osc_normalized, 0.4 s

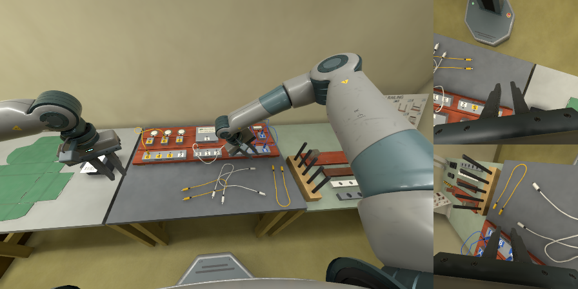R 574 -222 126, 9 -61 -79, -22 76 -61, 26. L 435 321 242, 0 0 -100, -42 91 0, 26. Base. Camera 136 -4 682, 68 -5 -73, -8 -100 0

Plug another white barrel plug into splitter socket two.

[-0.422, -0.055, -0.176, 0.005, 0.663, 0.351, 0.60, 0.000, 0.000, 0.000, 0.000, 0.000, 0.000, 0.60, 0.000, 0.000, 0.000]
